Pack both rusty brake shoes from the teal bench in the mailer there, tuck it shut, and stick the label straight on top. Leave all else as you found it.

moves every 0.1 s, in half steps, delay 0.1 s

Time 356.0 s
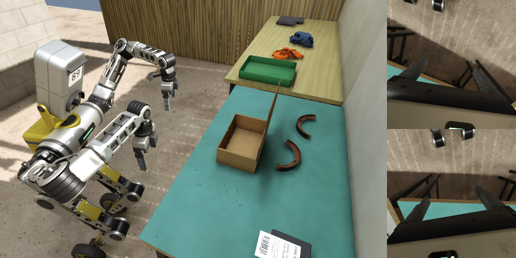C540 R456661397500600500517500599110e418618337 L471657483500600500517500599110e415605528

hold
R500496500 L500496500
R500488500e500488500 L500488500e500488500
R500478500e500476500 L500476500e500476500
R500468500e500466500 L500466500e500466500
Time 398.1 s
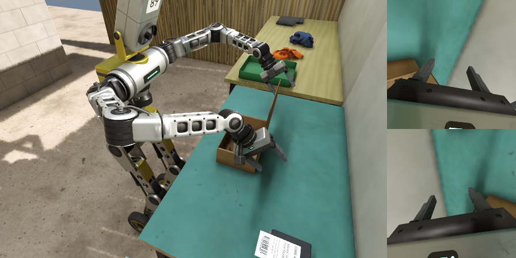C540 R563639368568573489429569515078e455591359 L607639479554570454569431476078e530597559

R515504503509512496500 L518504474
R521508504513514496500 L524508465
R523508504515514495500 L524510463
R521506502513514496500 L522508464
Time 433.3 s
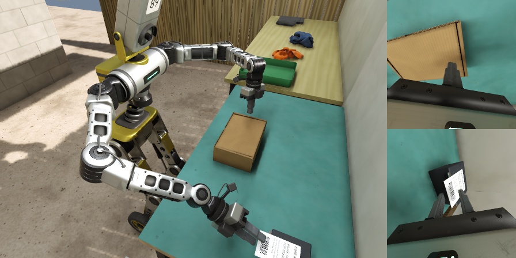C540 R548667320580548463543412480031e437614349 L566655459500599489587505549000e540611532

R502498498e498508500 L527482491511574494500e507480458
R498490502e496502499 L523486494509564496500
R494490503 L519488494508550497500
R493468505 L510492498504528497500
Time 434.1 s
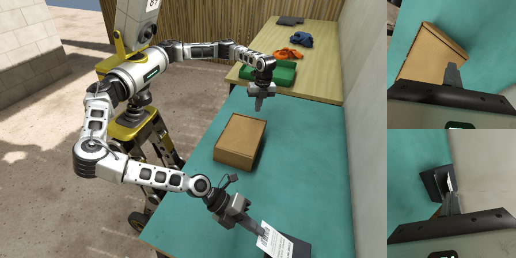C540 R546651321580547463543412480000e433606348 L572651457500600496600500499000e541606524

R492450503
R496472503
hold
hold
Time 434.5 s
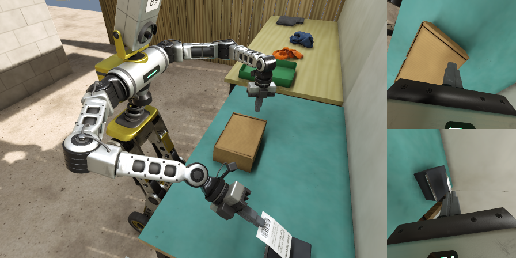C540 R545644321580548463543412480000e431603348 L572651457500600496600500500000e541607524

R503496530
R505492564e504496501
R505490593 L500500500
R505488609
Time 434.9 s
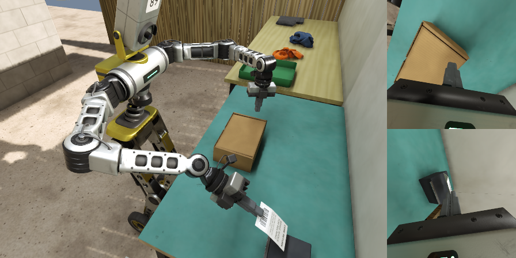C540 R546643334580547463543412480000e431602348 L572651457500600496600500500000e541607524

R505490617
R504492621e538494509
R502494626e547494512
R500496626e556494516
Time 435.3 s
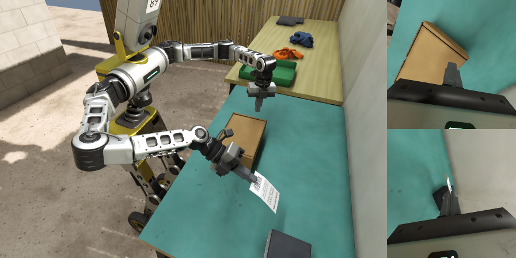C540 R546641361580547463543412480000e439602350 L572651457500600496600500500000e541607524

R500500626e565492523
R500502624 L500502500
R500502624
R500504626
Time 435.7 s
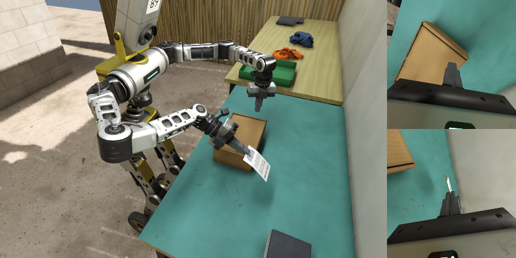C540 R546641389580547463543412480000e455601357 L572651457500600496600500500000e541607523

R502506626
R506508623e590502573
R508512623e586504582
R508516621e580512591
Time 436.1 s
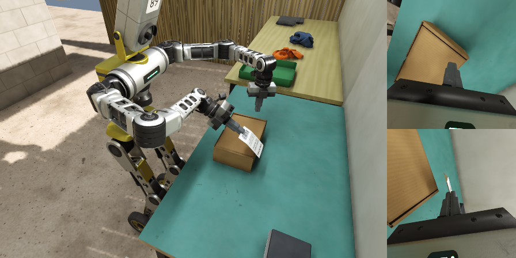C540 R547643416580547463543412480000e475602372 L572651457500600496600500500000e541607523

R507524608e565504590
R506532590e553486592
R500542565e538486576
R492548544e524494557
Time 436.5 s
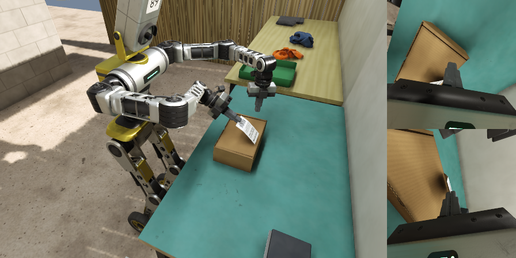C540 R548650437580547462543412480000e487601391 L572651457500600496600500500000e541606524

R484554525500500500500e515502538
R484548513e511512525
R485538507e506516513
R489530504
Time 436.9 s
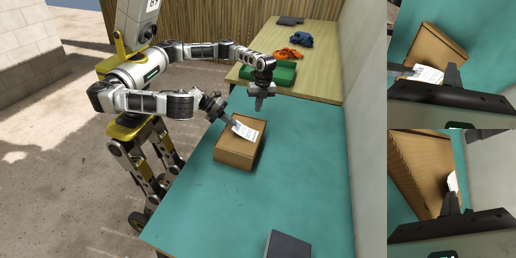C540 R545660441580547462543412480000e490603398 L572651457500600496600500500000e541606524

R494516501
R498504500
hold
hold
L494508481
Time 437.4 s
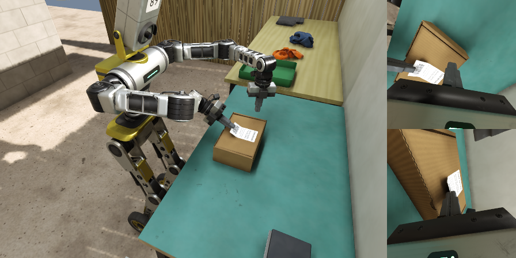C540 R544662441580547462543412480000e490604398 L572651457500600496600500500000e541607524

L491516459
L486522444
L484526436
L484528432
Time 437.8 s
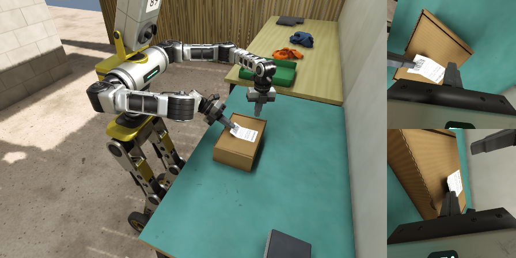C540 R544662441580547462543412480000e490604398 L569655448500600497600500500000e541609513

L482528432
L485526442
L489526453
L493526473
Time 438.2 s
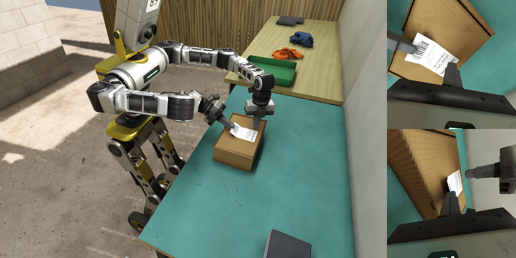C540 R544662441580547462543412480000e490604398 L566661434500600497600500500000e538611501

L496524489
L499520496
L500516500
L500510500
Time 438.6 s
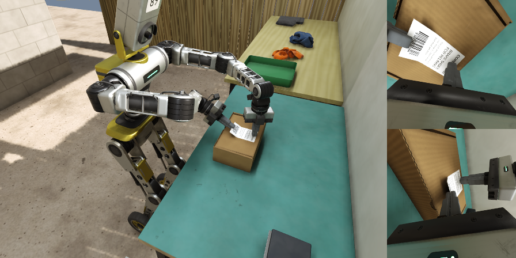C540 R544662441580547462543412480000e490604398 L565666431500600496600500500000e537614500

hold
hold
R500500500500500500510
hold
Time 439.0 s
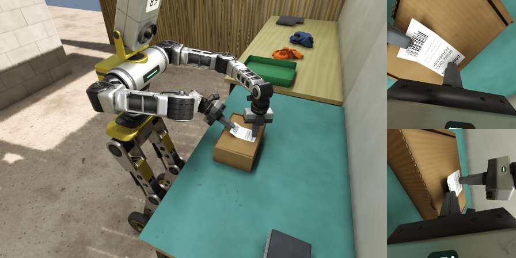C540 R544662441580547462543412480000e490604398 L565666431500600496600500500000e537614500

hold
hold
R492500503
R481498509e503480516
